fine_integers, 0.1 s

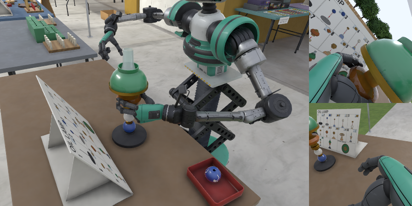R 478 -168 200, -27 64 -72, 92 40 0, 75, tips 15 1 125, 24 92 126, 6 91 125, -10 40 66, -22 39 60. L 520 232 189, 31 -95 0, -95 -31 0, 81, tips 18 1 126, 25 -94 125, 6 -96 125, -10 -40 57, -22 -42 51. Base. Camera 726 886 618, -35 -76 -55, -92 39 5
47767,-16848,20032,-13441,-20429,-5454,7513,1523,130,12465,2369,9160,12585,582,9127,12544,-1026,4005,6577,-2180,3870,5996,51971,23224,18864,14366,-10452,14356,8122,1832,149,12568,2479,-9379,12546,552,-9567,12547,-977,-4040,5721,-2171,-4216,5085,0,0,0

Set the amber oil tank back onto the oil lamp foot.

47804,-16860,20032,-13435,-20425,-5453,7544,1522,160,12460,2367,9174,12584,580,9140,12545,-1032,3997,6601,-2152,3865,6006,52128,22960,18616,11798,-12339,11641,6637,1229,-899,12664,2307,-8576,12626,585,-8627,12533,-1024,-4188,5623,-2142,-4195,5112,-11,2,1
